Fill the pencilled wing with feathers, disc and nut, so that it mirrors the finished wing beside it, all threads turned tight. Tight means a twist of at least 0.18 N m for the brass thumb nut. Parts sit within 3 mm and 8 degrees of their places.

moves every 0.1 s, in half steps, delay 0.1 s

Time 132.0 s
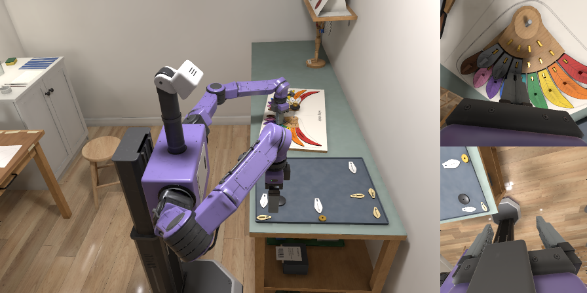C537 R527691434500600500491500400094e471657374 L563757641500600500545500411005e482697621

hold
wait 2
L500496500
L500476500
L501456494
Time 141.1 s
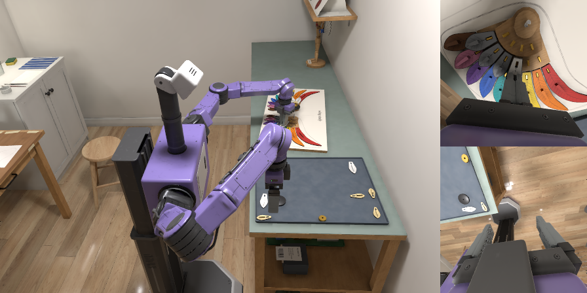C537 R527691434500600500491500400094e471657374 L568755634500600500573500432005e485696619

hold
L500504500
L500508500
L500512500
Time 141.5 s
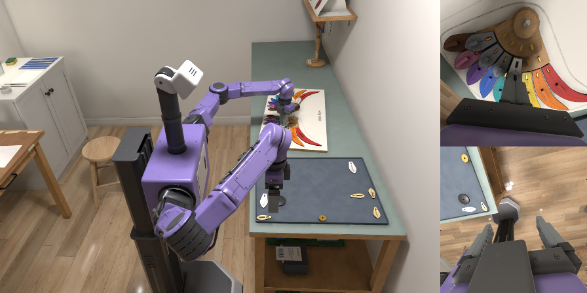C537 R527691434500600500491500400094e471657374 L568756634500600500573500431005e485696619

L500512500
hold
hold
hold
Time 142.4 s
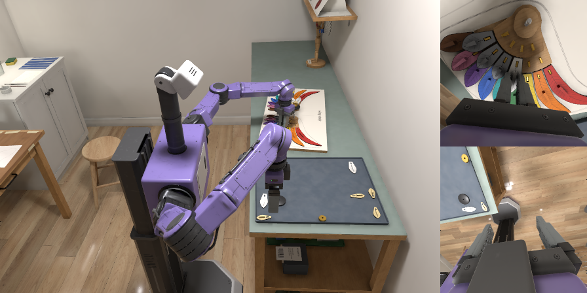C537 R527691434500600500491500400094e471657374 L568757634500600500573500431016e485697619

L500488500
L501466498
L498446477500498500500
L494438439500494500500
L488444396500488500500
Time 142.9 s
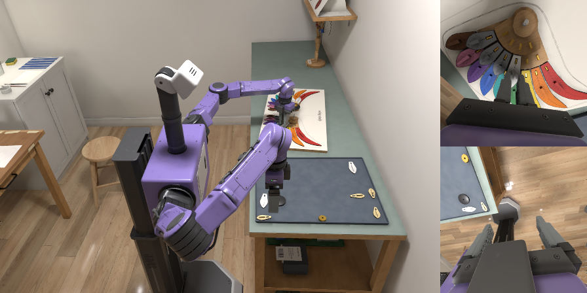C537 R527691434500600500491500400094e471657374 L568751631500600500573500432016e484696620

L483460362500484500500
L478476345500482500500
L473488336499482502500
L469494331499480502500
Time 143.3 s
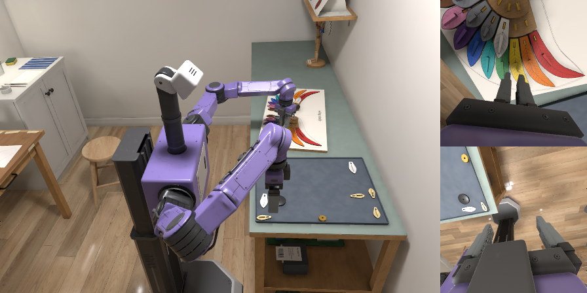C537 R527691434500600500491500400094e471657374 L565746609501600500579500439016e481696621

L465498329499480502500
L461500330499480502500
L458500330499480502500e529494492
L455502333497480501500
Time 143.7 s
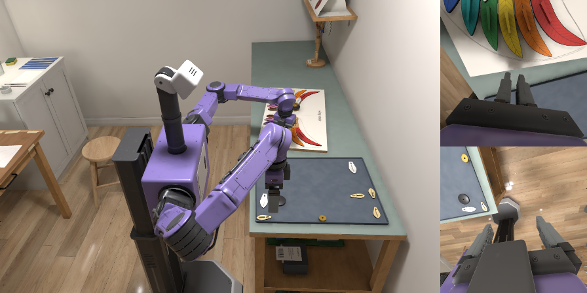C537 R527691434500600500491500400094e471657374 L559746583500600501585500447016e484695620

L453502332497480501500
L448502332497480501500
L446502333497482501500
L443500334497480501500
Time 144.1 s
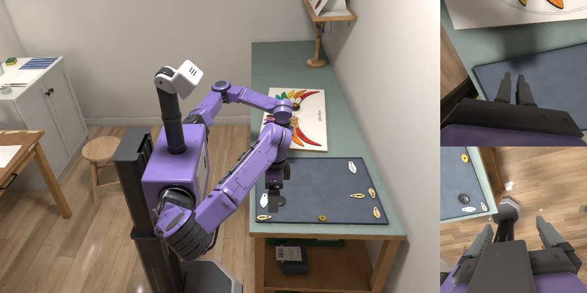C537 R527691434500600500491500400094e471657374 L552746558500600501590500457016e492692616

L439502337499480502500
L437502338499480502500e590486439
L434502339500480500500e595492428
L435504341497480501500e596498418
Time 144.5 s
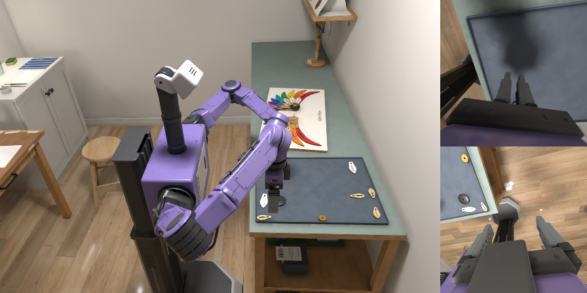C537 R527691434500600500491500400094e471657374 L542746533500600501594500466016e505690607

L434508348497480501500e592496407
L439516361497482501500e584502405
L443526379497484501500e572512411
L453536401497486501500
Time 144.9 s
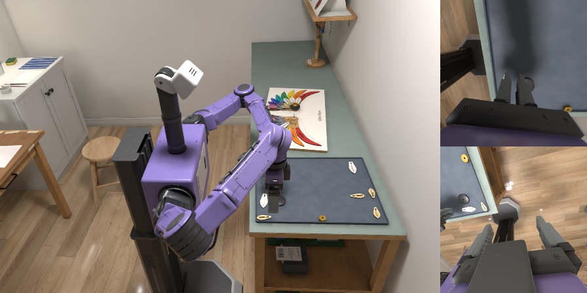C537 R527691434500600500491500400094e471657374 L532748509500600501597500477016e519689593

L463544424497490501500
L474546449
L485540471
L494530486
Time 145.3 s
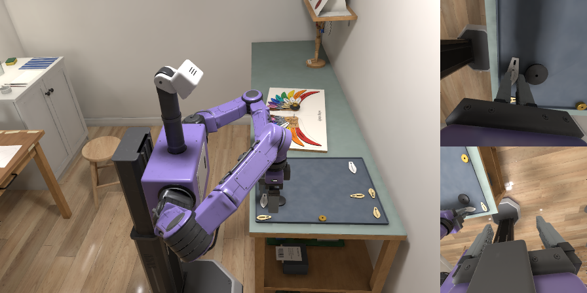C537 R527691434500600500491500400094e471656374 L528754501500600501598500480016e524693585

hold
hold
hold
hold
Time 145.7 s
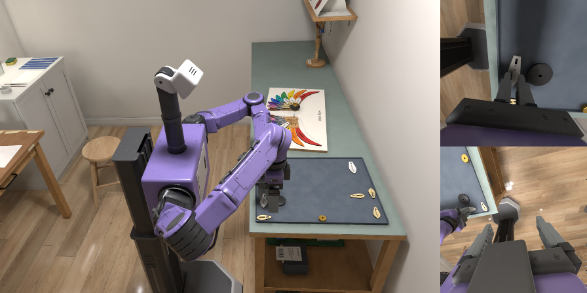C537 R527691434500600500491500400094e471656374 L528756501500600500598500480016e525694584

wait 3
L500510500
L498520499500498500500
L498526499
L498524499
L500520500
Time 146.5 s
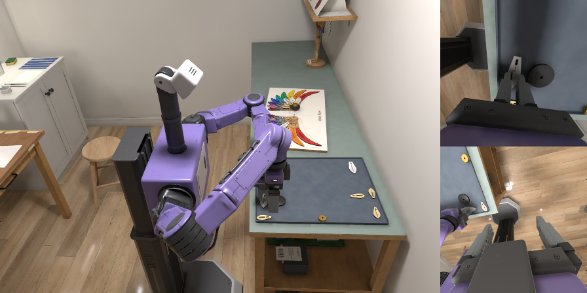C537 R527691434500600500491500400094e471656374 L528759501500600500598500481016e525696584

L500518500
hold
L500508500
hold
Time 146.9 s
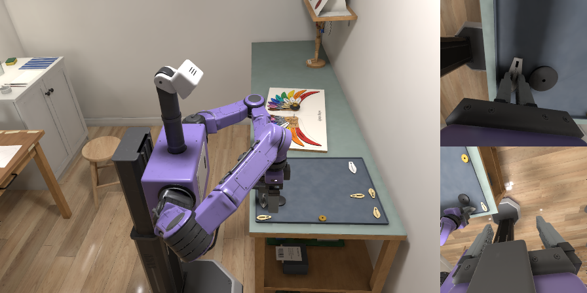C537 R527691434500600500491500400094e471656374 L528762501500600500598500481016e525697584

hold
L500504500500500500485
hold
hold
hold
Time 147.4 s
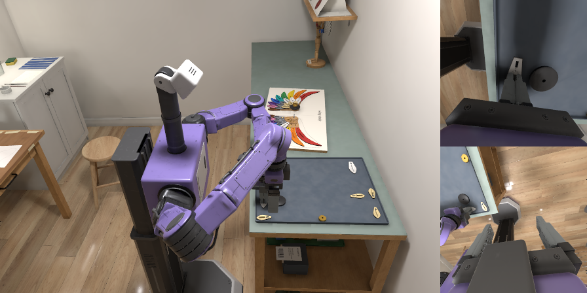C537 R527691434500600500491500400094e471656374 L528762501500600500598500481005e525697584

L499490502
L499468502
L507440517
L519416543
L533414578500498500500
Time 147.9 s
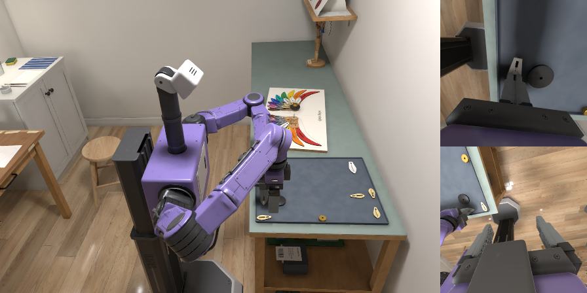C537 R527691434500600500491500400094e471656374 L529755503500600500598500481005e524693586

L548428612500496500500
L558452637
L564474651502494501500
L566488657502494501500
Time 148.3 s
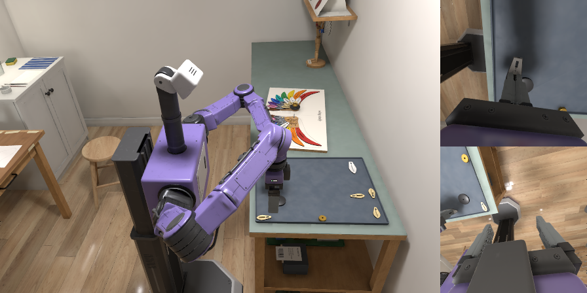C537 R527691434500600500491500400094e471656374 L537745521500600499599500483005e512689602

L568496658502494501500
L569498660
L569500660503494499500
L568502662
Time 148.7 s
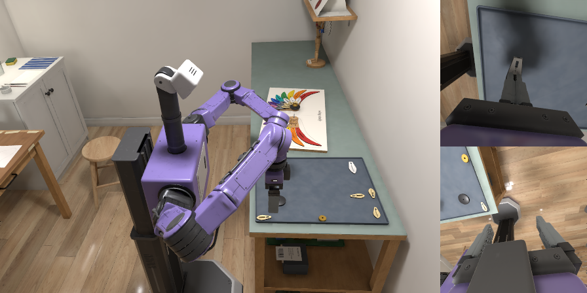C537 R527691434500600500491500400094e471656374 L548745545500600499599500486005e498691613

L568502662503494499500
L568502662500494500500
L568502662500494500500
L570502663502494501500
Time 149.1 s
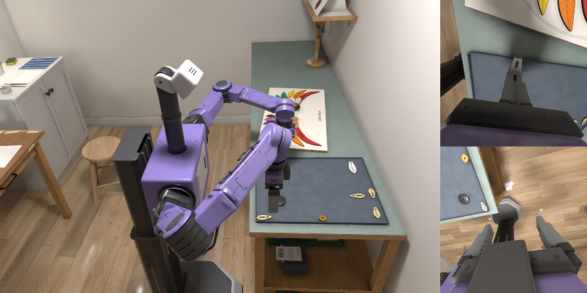C537 R527691434500600500491500400094e471656374 L560745573500600499599500489005e489693617

L570502663503494499500
L570500663503494499500
L568502662503494499500e514500494
L568504658e528500487
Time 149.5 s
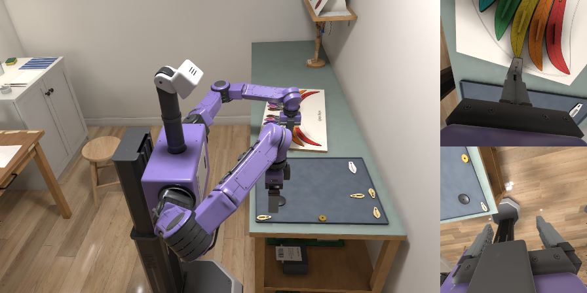C537 R527691434500600500491500400094e471657374 L569745594500600499600500492005e489693618

L565510654503496499500
L560516641503496499500
L552524626503496499500
L542534601503496499500
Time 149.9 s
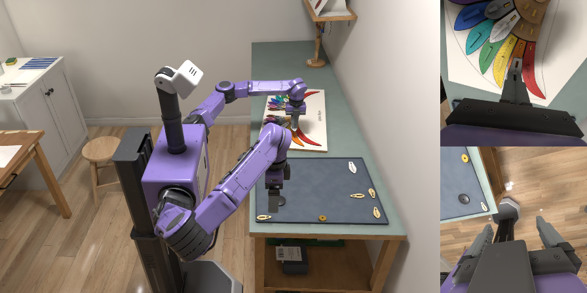C537 R527691434500600500491500400094e471657374 L579747616499600499600501494005e496693614

L532542576
L522544551
L513542528
L506532514
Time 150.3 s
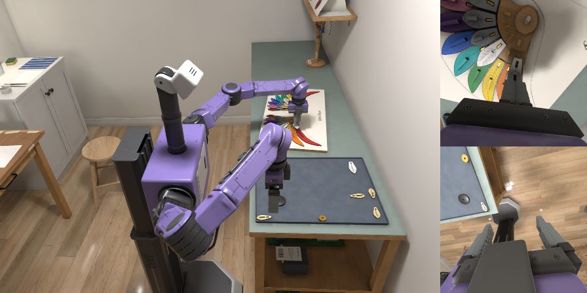C537 R527691434500600500491500400094e471657374 L583754626500600500600500495005e501694611

hold
hold
hold
hold
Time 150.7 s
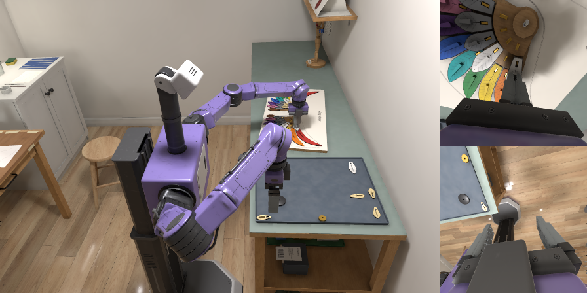C537 R527691434500600500491500400094e471657374 L584755627500600500600500495005e501695611

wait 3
L498504499
L498508499
L498512499
L500512500
hold
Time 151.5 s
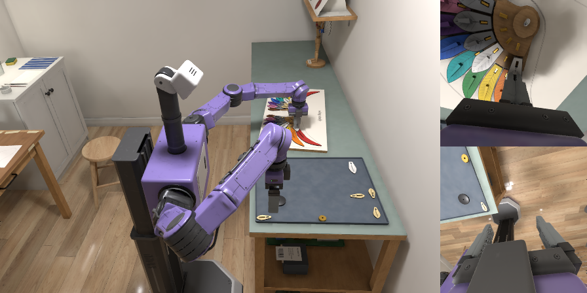C537 R527691434500600500491500400094e471657374 L583757627500600500600500495005e501696611

hold
hold
hold
L500500500500498500511
hold
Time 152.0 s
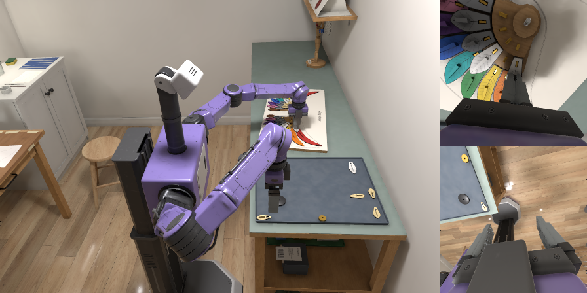C537 R527691434500600500491500400094e471657374 L584757627500600500600500495005e501696611

hold
hold
L498496499
L498478499
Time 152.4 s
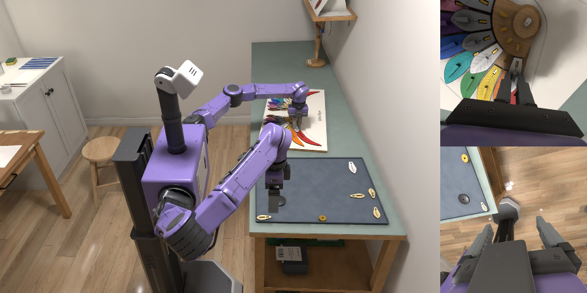C537 R527691434500600500491500400094e471657374 L584757627500600500600500496016e501696611

L494458499
L467444495500494500500
L437440492500488500500
L412452488500482500500
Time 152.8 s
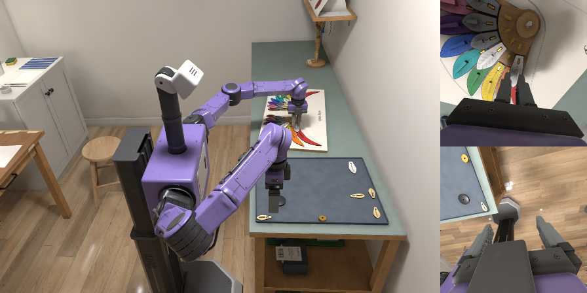C537 R527691434500600500491500400094e471657374 L578749626500600500600500499016e497694614

L401468488500480500500
L408482488500482500500
L421492488500484500500
L442496492499488502500
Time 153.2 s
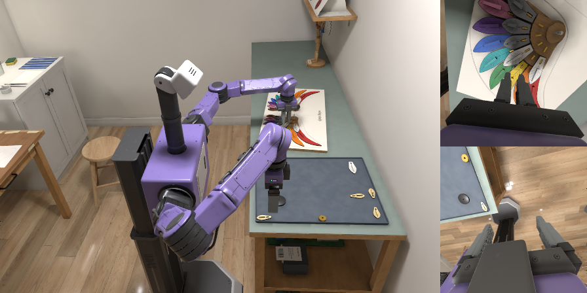C537 R527691434500600500491500400094e471657374 L566746625501600501600499508016e482696620

L459498493499492502500
L475498497
hold
hold
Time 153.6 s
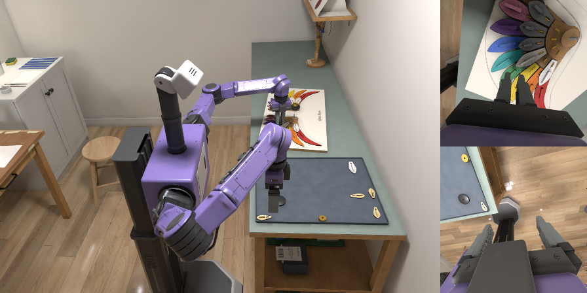C537 R527691434500600500491500400094e471657374 L561746624500600500599500512016e477698622

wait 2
B500500499
B500500494
B500500482
B500500468
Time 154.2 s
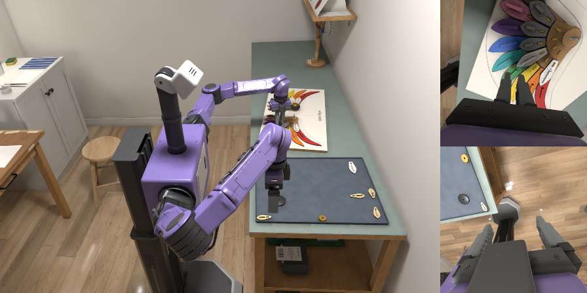C537 R526691433500600500489500401094e469657374 L563746622500600500600500510016e479698621

L502500496 B500500456
R498500495 B500500446
L502500496 B500500437
L502500496 B500500430
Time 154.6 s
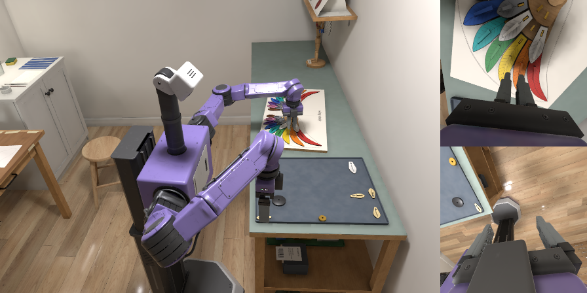C537 R518691422500600500477500403094e451657370 L579746604500600500600500497016e499698613

B500500425
B500500422
B500500421
R498500499 B500500423
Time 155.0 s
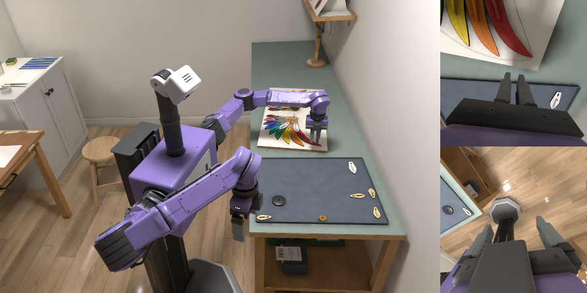C537 R497691404500600500453500412094e423657370 L603746565500600500596500472016e525698596

B500500426
B500500433
B500500441
B500500451
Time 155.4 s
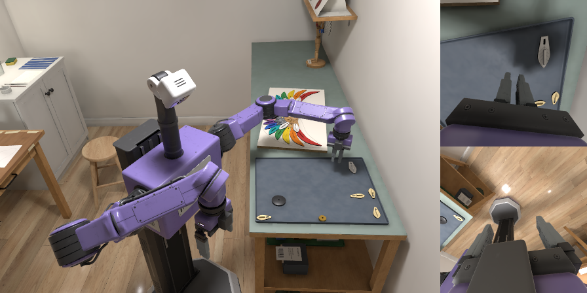C537 R480691394500600500438500422094e399657376 L613746534500600500589500455016e544698576

R502500501 L499500502 B500500462
L500500504 B500500475
R504500502 B500500488
L499500506
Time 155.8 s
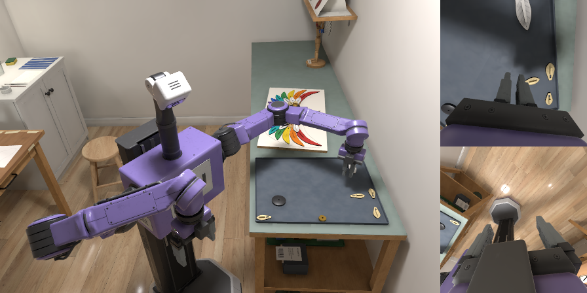C537 R470691390500600500430500428094e390657379 L616746516500600500584500446016e551698567

L500500504
hold
hold
hold
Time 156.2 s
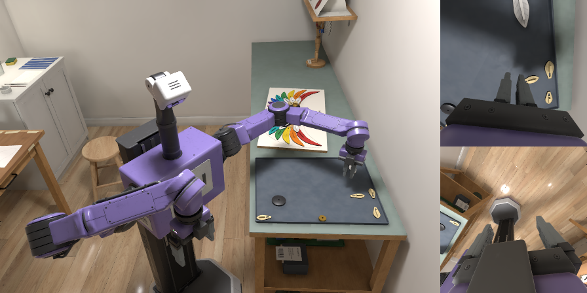C537 R471691391500600500430500428094e390657379 L616746517500600500584500446016e550698568

L509500518500492500500
L520500536500482500500
L536500567500470500500
L547502590500458500500
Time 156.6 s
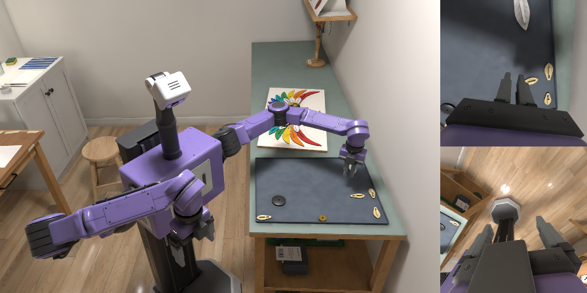C537 R471691390500600500430500428094e390657379 L618746520500600500587500451016e550698568

L554508604500452500500
L556516605500450500500
L553524597500456500500
L546532585501462498500
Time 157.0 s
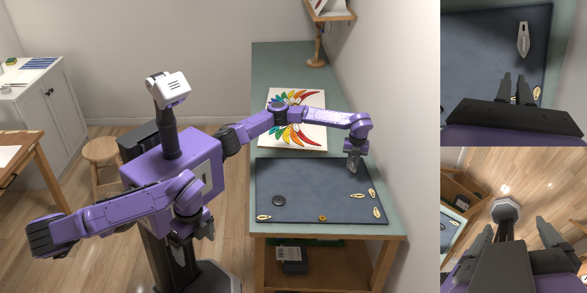C537 R471691391500600500430500428094e390657379 L626747535499600500596500473016e550698568

L535538566501470498500
L524540547501478498500
L515536529
L508530515
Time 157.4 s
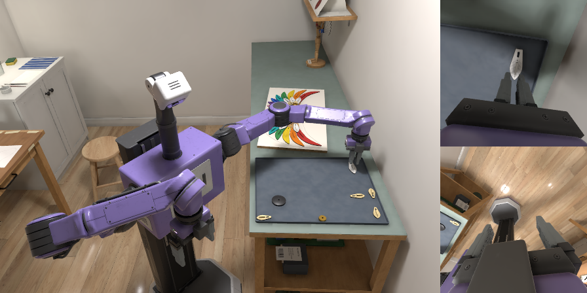C537 R471691390500600500430500428094e390657379 L632753545500600500599500489016e551699567

hold
hold
hold
hold
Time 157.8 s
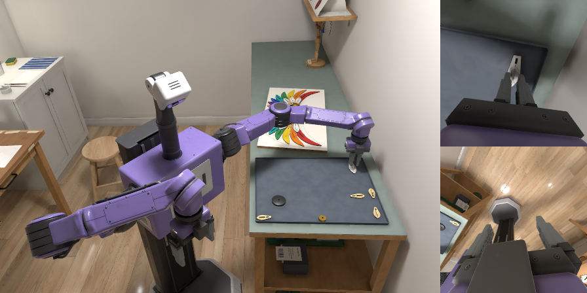C537 R471691390500600500430500428094e390657379 L633756546500600500600500491016e551699567

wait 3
L500512500
L500522500500498500500
L500526500
L500524500
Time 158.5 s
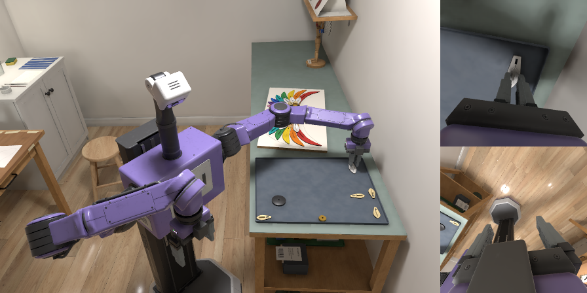C537 R471691390500600500430500428094e390657379 L633758546500600500600500491016e551699567

L500522500500500500500
L498518499
L498514499
hold
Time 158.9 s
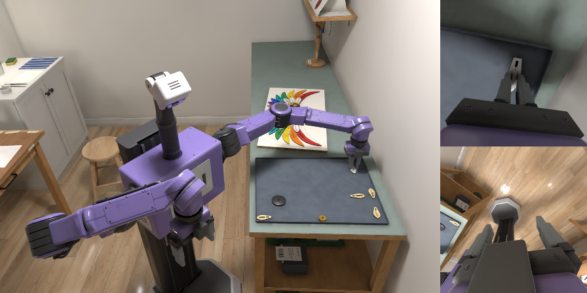C537 R471691390500600500430500428094e390657379 L633762546500600500600500491016e551699566

hold
hold
hold
L500502500500500500485
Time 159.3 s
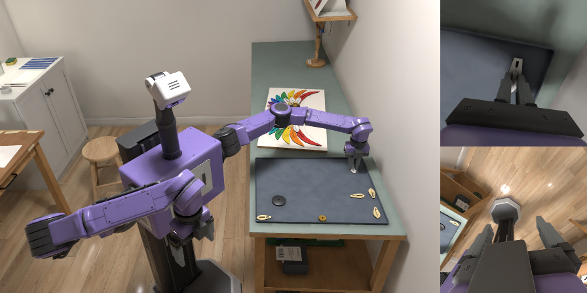C537 R471691390500600500430500428094e390657379 L633762546500600500600500491015e551699566

hold
hold
hold
L502492501
L502472501
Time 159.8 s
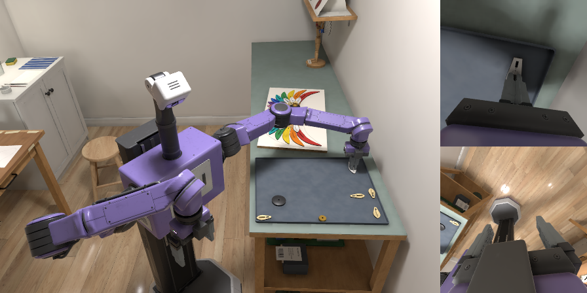C537 R471691390500600500430500428094e390657379 L632762546500600500600500491005e551699567

L492446512500502500500
L476420531500504500500
L456414559500506500500
L436426589500508500500
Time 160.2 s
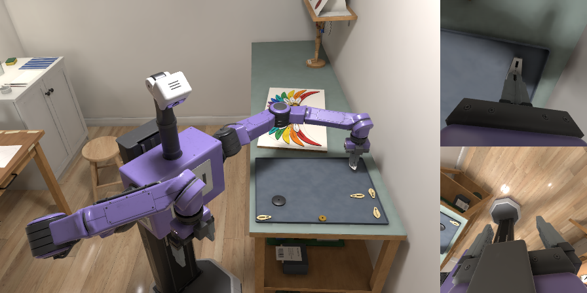C537 R471691390500600500430500428094e390657379 L631753548500600500599500490005e548700570

L421448611501512503500
L413470624501514503500e417542569
L407486631501514503500e410538565
L406494632502514501500e408526562
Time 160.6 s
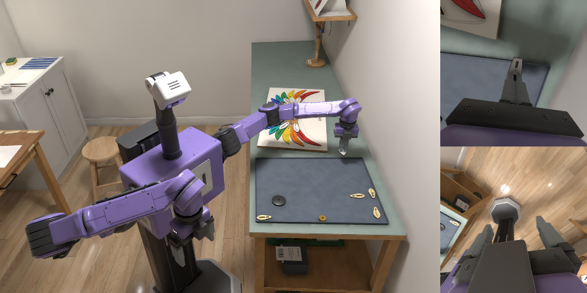C537 R471691391500600500430500428094e390657379 L620745565500600500599499484005e536707581

L406496634502514501500
L406498634502514501500
L405498636502514501500
L403498635499514502500
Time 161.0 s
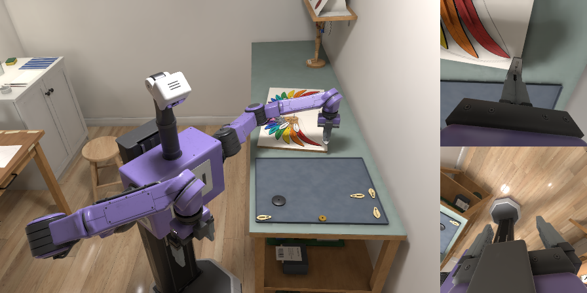C537 R471691390500600500430500428094e390657379 L606745585501600500597499476005e522709589

L404500633499514502500
L404500633500514500500
L408504629502514501500
L414510622502514501500
